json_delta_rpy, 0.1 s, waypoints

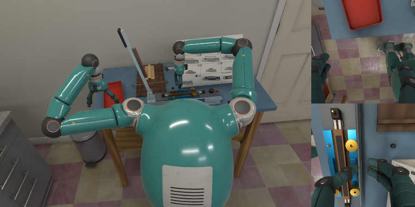R 431 28 101, -1 2 -100, 99 17 -1, 16, tips 0 -18 145, 12 16 147, -12 16 146. L 183 404 174, 0 0 -100, 0 -100 0, 126, tips 0 75 145, 12 -74 147, -12 -74 147. Base. Camera -554 28 826, 74 11 -66, 8 -99 -8

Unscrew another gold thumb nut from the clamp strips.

{"right": {"position": {"x": -6.8, "y": 8.4, "z": 1.7}, "rotation": {"roll": -0.1, "pitch": 0.3, "yaw": -15.6}, "grip": 0.11, "thumb": {"thumb_x": 0.0, "thumb_y": 0.4, "thumb_z": 0.0}, "index": {"index_x": 0.0, "index_y": -0.4, "index_z": 0.1}, "middle": {"middle_x": 0.0, "middle_y": -0.8, "middle_z": -0.4}}, "left": {"position": {"x": -0.5, "y": -0.4, "z": 0.2}}, "base": {"forward": -0.4, "left": 0.1, "turn_left": 0.0}}
